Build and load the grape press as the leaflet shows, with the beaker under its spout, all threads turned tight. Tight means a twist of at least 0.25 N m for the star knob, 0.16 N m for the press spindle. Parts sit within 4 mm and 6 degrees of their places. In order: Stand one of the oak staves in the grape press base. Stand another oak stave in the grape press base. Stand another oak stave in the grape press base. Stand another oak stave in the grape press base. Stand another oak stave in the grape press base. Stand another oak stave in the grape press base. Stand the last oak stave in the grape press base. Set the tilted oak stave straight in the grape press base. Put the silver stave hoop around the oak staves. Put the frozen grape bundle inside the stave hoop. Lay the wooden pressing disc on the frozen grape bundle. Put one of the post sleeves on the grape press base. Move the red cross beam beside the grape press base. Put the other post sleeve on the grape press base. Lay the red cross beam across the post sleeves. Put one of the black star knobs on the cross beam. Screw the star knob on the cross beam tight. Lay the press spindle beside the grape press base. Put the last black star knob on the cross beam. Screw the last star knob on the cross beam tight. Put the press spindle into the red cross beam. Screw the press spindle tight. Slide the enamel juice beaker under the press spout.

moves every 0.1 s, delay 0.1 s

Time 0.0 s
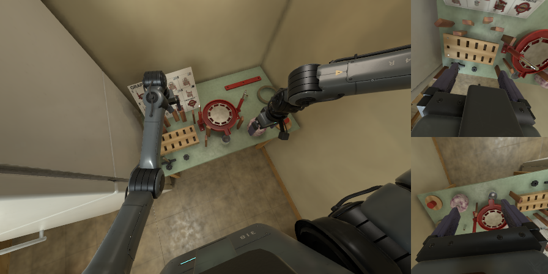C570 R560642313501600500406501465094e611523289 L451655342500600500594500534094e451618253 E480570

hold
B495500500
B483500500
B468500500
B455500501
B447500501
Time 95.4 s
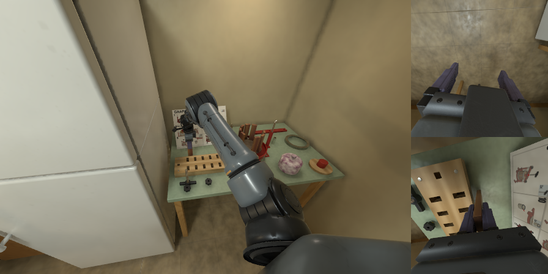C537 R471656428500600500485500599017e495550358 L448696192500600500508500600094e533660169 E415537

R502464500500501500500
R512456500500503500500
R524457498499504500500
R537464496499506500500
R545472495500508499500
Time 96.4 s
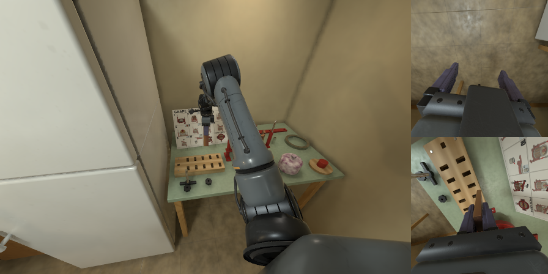C537 R502623425499600500505500600017e510522349 L448696192500600500508500600094e533660170 E415537

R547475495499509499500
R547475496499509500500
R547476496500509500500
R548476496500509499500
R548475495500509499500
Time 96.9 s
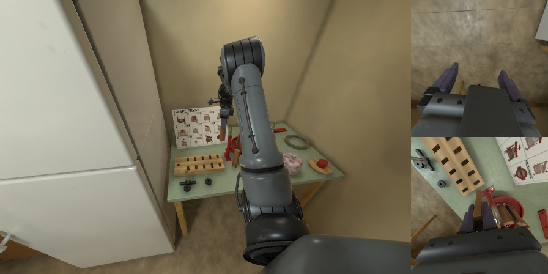C537 R531608422499600500524500597017e524512343 L448696192500600500508500600094e533660170 E415537

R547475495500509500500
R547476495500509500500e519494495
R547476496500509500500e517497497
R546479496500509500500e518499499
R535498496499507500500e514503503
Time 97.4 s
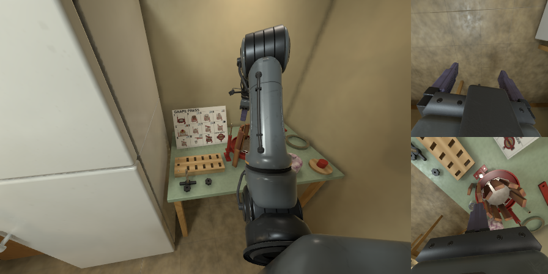C537 R554596419499600500539500592000e533509340 L448696192500600500508500600094e533660170 E415537

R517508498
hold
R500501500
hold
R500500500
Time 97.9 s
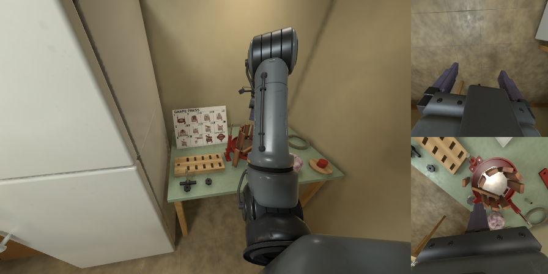C537 R564596418499600500545501590000e537510341 L448696192500600500508500600094e533660169 E415537

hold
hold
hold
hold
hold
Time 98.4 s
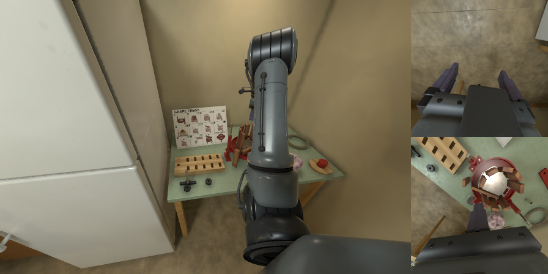C537 R563596418499600500545501590000e536510341 L448696192500600500508500600094e533660169 E415537

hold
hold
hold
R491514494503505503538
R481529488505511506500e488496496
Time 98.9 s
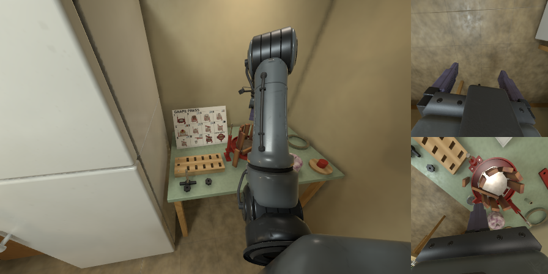C537 R563596418499600500545501590000e536510341 L448696192500600500508500600094e533660169 E415537

R475538484506514508500e482499499
R474542485507514508500e483502501
R477546486506513508500e490504504
R481548488505511507500e497508509
R487548491503508505500
